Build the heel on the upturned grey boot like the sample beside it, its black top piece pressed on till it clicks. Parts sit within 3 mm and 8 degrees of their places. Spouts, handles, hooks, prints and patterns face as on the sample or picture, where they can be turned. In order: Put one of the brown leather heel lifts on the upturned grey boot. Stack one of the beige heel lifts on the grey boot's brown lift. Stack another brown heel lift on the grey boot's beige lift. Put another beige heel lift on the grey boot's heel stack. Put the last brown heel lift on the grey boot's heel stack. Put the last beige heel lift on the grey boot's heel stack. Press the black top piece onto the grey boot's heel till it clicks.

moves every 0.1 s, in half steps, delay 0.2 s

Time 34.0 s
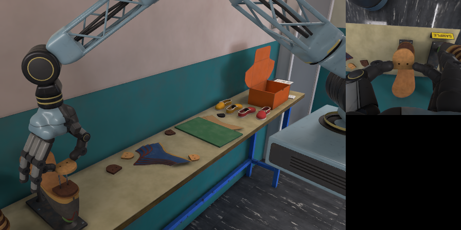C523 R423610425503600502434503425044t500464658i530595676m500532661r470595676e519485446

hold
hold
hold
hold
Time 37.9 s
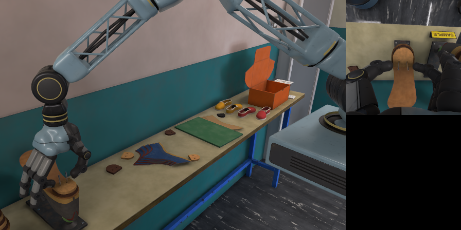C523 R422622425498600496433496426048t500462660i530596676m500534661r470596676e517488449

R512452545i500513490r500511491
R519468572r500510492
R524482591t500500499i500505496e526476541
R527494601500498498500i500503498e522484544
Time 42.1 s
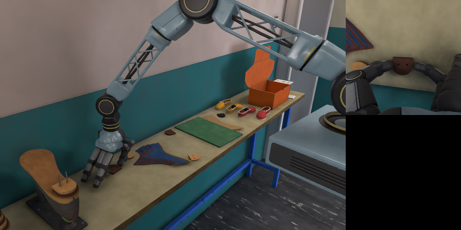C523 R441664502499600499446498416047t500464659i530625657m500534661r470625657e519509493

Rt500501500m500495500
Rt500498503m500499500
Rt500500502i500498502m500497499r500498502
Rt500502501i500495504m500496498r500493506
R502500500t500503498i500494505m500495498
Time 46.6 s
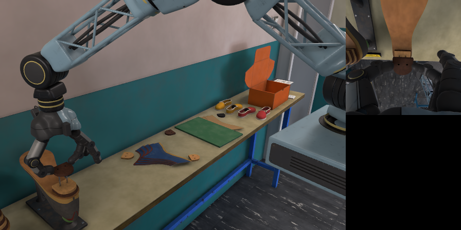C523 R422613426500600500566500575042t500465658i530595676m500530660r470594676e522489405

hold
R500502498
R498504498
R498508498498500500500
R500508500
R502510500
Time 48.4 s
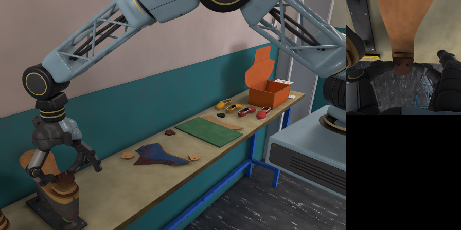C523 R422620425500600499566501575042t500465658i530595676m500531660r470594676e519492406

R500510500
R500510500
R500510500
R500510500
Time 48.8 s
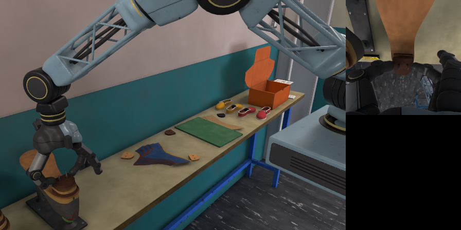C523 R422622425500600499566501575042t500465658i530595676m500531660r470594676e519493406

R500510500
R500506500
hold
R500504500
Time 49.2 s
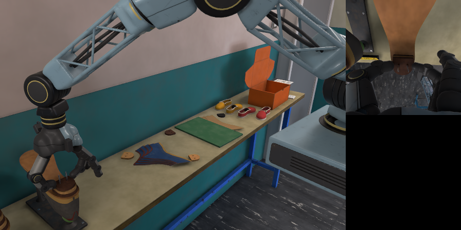C523 R422624425500600499566501575042t500465658i530595676m500531660r470594676e518494406

hold
Rt500504498m500493499
Rt500502499m500498499
R500502500t500499500m500500501
R500496500m500501500
R500490500t500498500m500501500
R502476500t500498500i500502499m500502500r500502499
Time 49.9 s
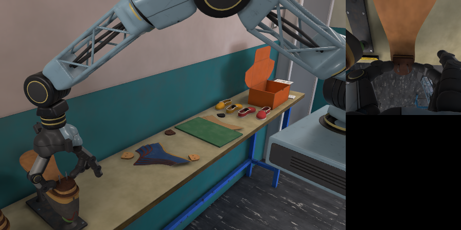C523 R422625425500600499566500575043t500465658i530595676m500531660r470594676e518494406

R502460500500498500500t500496502i500512494m500504502r500513494
R504444502500486500500t500497503i500517491m500505504r500517491
R505436507500472498500i500517490r500517490
R513432515500458498500i500516489r500514490e522460518
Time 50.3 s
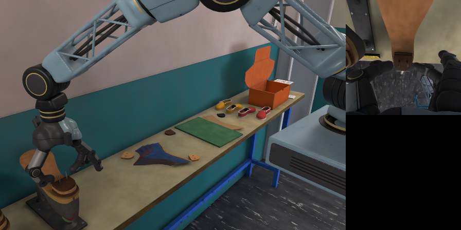C523 R422618425500600499565501576048t500462658i530600673m500534661r470601674e519492406

R518432524498446496500i500514490r500514490
R529438537498440496500t500501500r500511491
R535452553500438496500i500506495
R540468562500438496500t500500501i500502498r500504497
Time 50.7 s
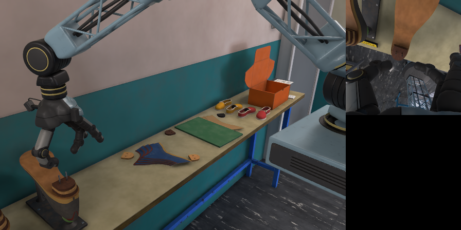C523 R425604429501600499536500593053t500461661i530621661m500537664r470619662e524483410

R540482568500438496500
R538496572500438496500i500504496
R536506572500438496500
R534514571500438496500
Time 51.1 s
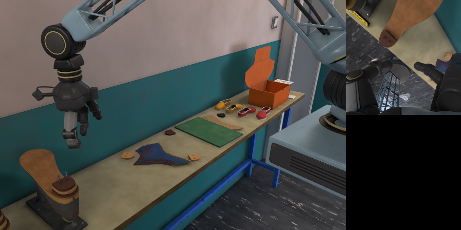C523 R433599442503600501491499600052t500461662i530621660m500537664r470625657e530474420

R531516573500438496500
R529520575502438496500
R527526573502438496500
R524528570502438498500
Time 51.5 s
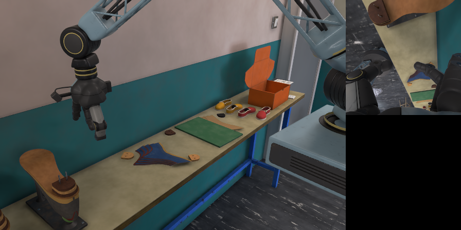C523 R440601458504600503448499585053t500461662i530622660m500537664r470625657e532470432

R523530572502440498500e500500546
R521532572502440498500e500504546
R520536570502438498500e499506552
R517536572502438498500e499506556
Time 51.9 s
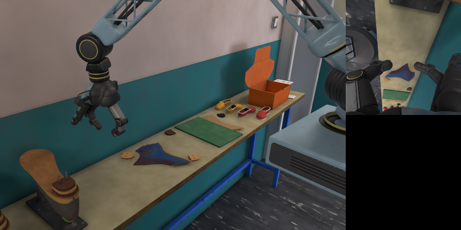C523 R445608473503600507415499553053t500461662i530622660m500537664r470625657e532470442

R517536572502438500500
R514540570502438500500
R512542567502438500500
R512542567502438500500
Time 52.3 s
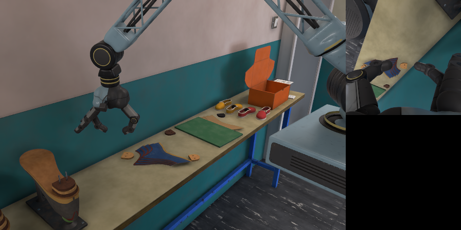C523 R448616488499600509400499510053t500461662i530622660m500537664r470625657e532471454

R512544567502438502500
R510546567502438502500
R508548567502438502500
R506550565502438502500
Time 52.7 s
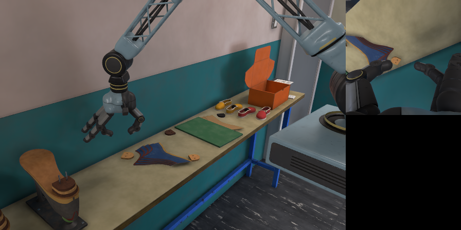C523 R450625502495599509407498464053t500461662i530622660m500537664r470625657e532475469

R506552563502438502500
R505556559500438502500
R503558555500440502500
R501556550500446504500
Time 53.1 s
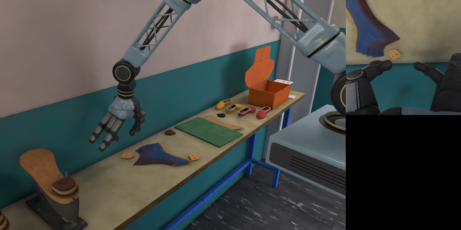C523 R451636516490599507432498427053t500461662i530622660m500537664r470625657e533482486

R500554538500452504500
R499550528500464502500
R500548518500476502500
R501538510
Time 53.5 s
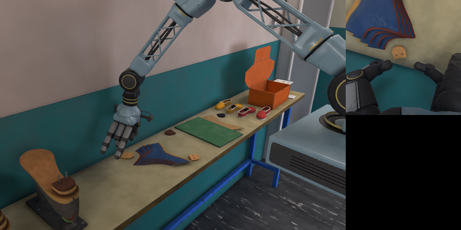C523 R451647525486599502465497406053t500461662i530622660m500537664r470625657e536493504

R500524504
R500510500
hold
hold
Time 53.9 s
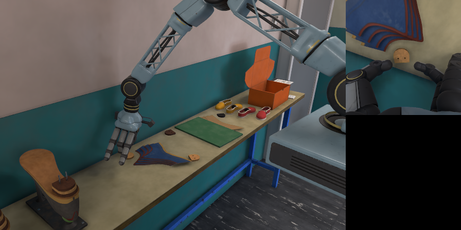C523 R451654527486599501472497404053t500461662i530622660m500537664r470625657e536499509

hold
hold
R498508502
R496518504
R493528505
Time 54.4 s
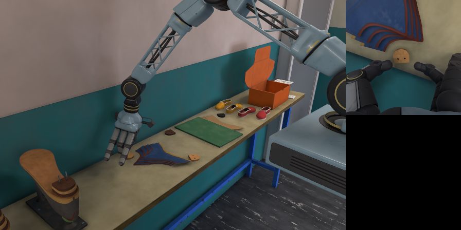C523 R451654527485599501471497404053t500461662i530622660m500537664r470625657e535499509

R493530505500502500500
R498528504
R498522502
R500514500502500500500
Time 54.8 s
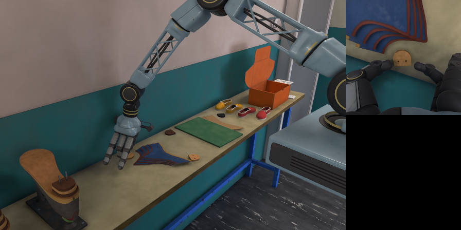C523 R449660528486599501471497404053t500461662i530622660m500537664r470625657e533504510

R500508500
hold
hold
R500502500t500502497i500503497m500498498
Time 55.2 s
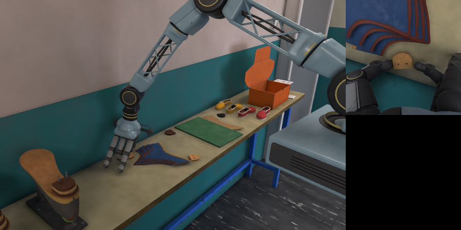C523 R449663529486599502471498404053t500461662i530622660m500537664r470625657e532506510

R500504500t500505496m500495496
hold
Rm500496498
Rm500496499
Rt500501500m500495500
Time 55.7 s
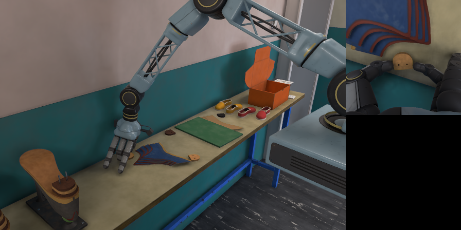C523 R449664529486599502471498404045t500464659i530621660m500533661r470625657e531507510

Rt500501500m500495500
Rt500499501m500498499
Rt500502500i500501499m500495498r500497503
R502498500t500504499i500497503m500492496r500493506
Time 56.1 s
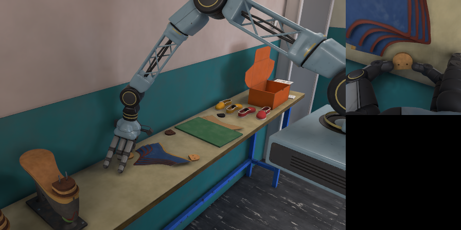C523 R449663529486599502471498404041t500465658i530621660m500530661r470625657e531507510

R502488500t500505499i500493505m500492497r500493506
R500474498t500506497i500492506m500491497r500492506
R498450496i500492506r500492506
R497430490500502500500i500492505r500492506
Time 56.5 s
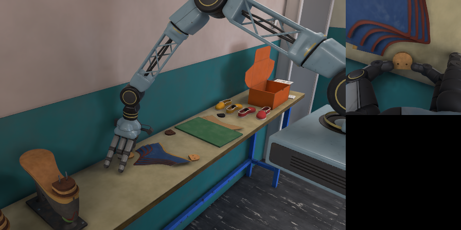C523 R449662529486599502471498404040t500465659i530615665m500528659r470619662e532506510

R492412477500506500500i500493505r500492505
R488406457498510498500t500508497i500496502m500489496r500492505
R484410438498514498500i500496502r500493504
R481418428500514498500i500499501r500492505
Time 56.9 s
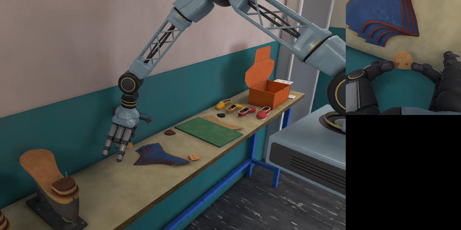C523 R448646525485599502468498405040t500465658i530607671m500529660r470609669e535496507

R478428418500514498500i500496502r500493504
R474436411500514500500
R472442407500514500500i500502499m500489496
R475448403500514498500e489466423
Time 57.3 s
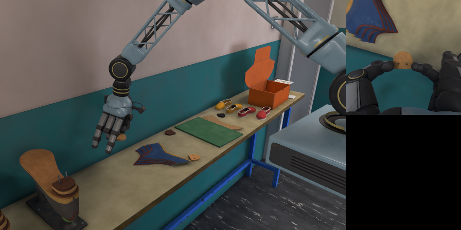C523 R444630509487599504458498409040t500466658i530604673m500529660r470600674e537483494

R473454401500512498500r500498501e487472422
R471458399500512500500
R471462399500514500500
R471466399500514500500
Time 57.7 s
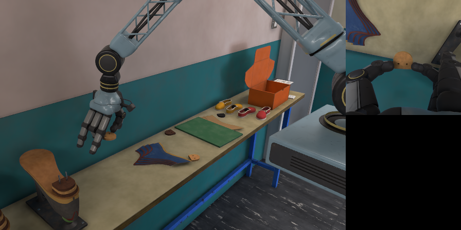C523 R439619488487599505450498414040t500466658i530605672m500529660r470599675e535476478

R472470395498514498500
R472472393498514498500
R470476395500512500500
R470480395500512500500
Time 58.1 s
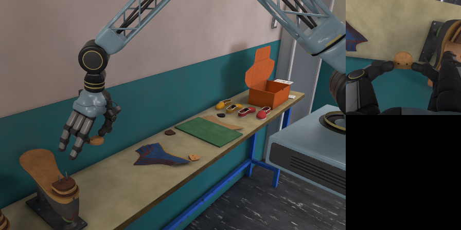C523 R433612466489599506441498420040t500466658i530606672m500529660r470598675e532473464

R470486393500510500500
R472490395500506500500
R473496403
R478504416
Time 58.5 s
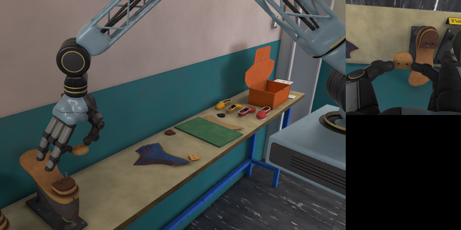C523 R427609444490599507434498425040t500466658i530606672m500529660r470598675e529473450

R482512434
R488520453
R494520475
R499516492
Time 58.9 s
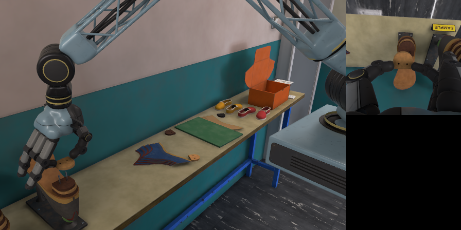C523 R422610427490599507434498425040t500466658i530606672m500529660r470598675e525477441

R500510500
hold
hold
hold
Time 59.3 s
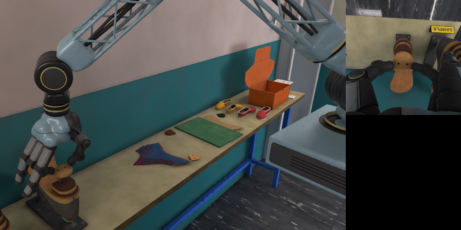C523 R422613425490599507434498425040t500466658i530606672m500529660r470598675e523480439

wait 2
R500498500500500498500
R500498500499502494500
R498502502499502494500
R500508502
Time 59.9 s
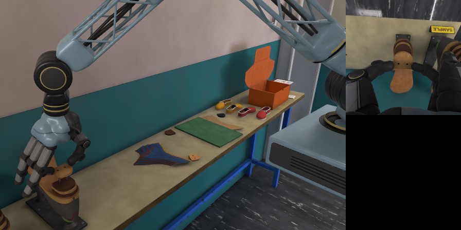C523 R422613425490599507434499425040t500466658i530606672m500529660r470598675e523480439

R502510500
R502510500
R500510502
R500512502
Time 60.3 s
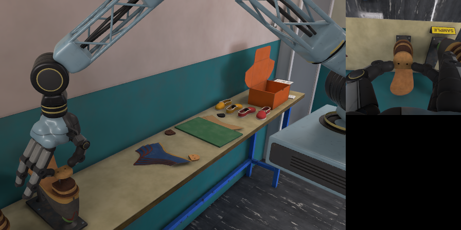C523 R422614425493600506433500425040t500466658i530606672m500529660r470598675e521482439

R500510500
R500510500
R500510500
R500510500
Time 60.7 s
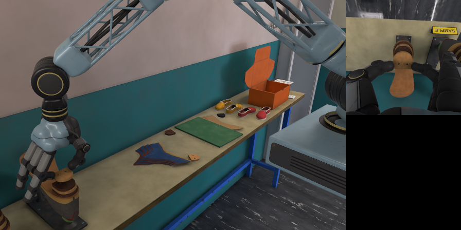C523 R422617425493600506433500425040t500466658i530606672m500529660r470598675e520483439

R500510500
R500510500
R500510500
R500510500
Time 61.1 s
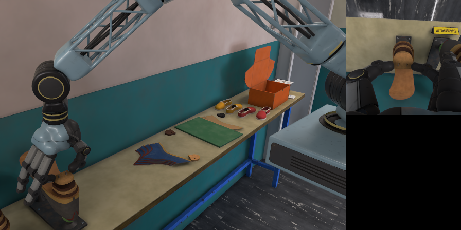C523 R422619425493600506433500425040t500466658i530606672m500529660r470598675e519484439

R500512500
R500512500
R500508500
hold
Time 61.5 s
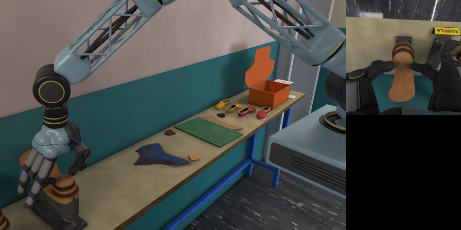C523 R422622425493600506433500425040t500466658i530606672m500529660r470598675e519485439

R500504500
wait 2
R502502500t500504499i500501499m500494499
R502500500t500500499i500501500m500499500
R500496500t500499500m500501500
R500490500
R502476502t500498500i500501499m500502500
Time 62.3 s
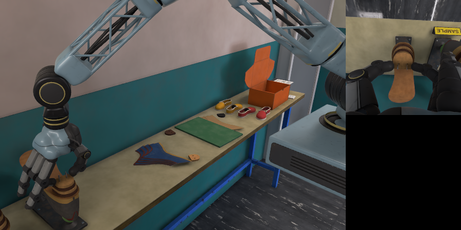C523 R422622425493600506433500425040t500466658i530605672m500529660r470598675e518485439

R503464506t500498500i500502499m500503500r500503498
R510458521t500496502i500510493m500506501r500515491
R518460540t500498501i500513490m500505501r500520487
R532468565i500512490r500519487
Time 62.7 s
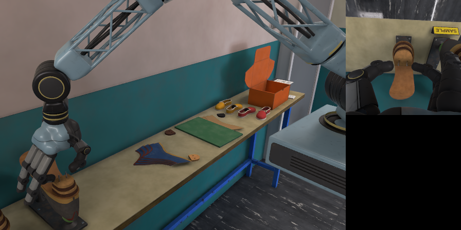C523 R422618426493600506433500425043t500464658i530607671m500530660r470598675e520483440

R540474586i500510492r500514490
R547482599i500507494r500509493
R549488601i500504496
R549496601i500506495r500502498
